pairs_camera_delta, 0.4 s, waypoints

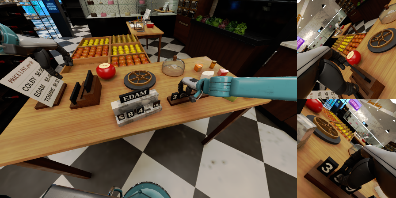R 188 -37 555, -8 47 88, -29 -86 43, 15, tips 15 32 124, 21 62 125, 4 62 125. L -314 -111 368, -2 53 85, -8 85 -52, 54, tips 15 -12 124, 21 -81 126, 4 -82 125. Base. Camera 446, 0 -68 -73

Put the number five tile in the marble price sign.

R: grip=-7 thumb thumb_x=+0 thumb_y=+2 thumb_z=+0 index index_x=+1 index_y=-4 index_z=+0 middle middle_x=+0 middle_y=-4 middle_z=+0 | L: position x=+0 y=+0 z=+0 grip=+1 thumb thumb_x=+0 thumb_y=+0 thumb_z=+0 index index_x=+0 index_y=+0 index_z=+0 middle middle_x=+0 middle_y=+0 middle_z=+0 | base forward=+0 left=+0 turn_left=+0.0
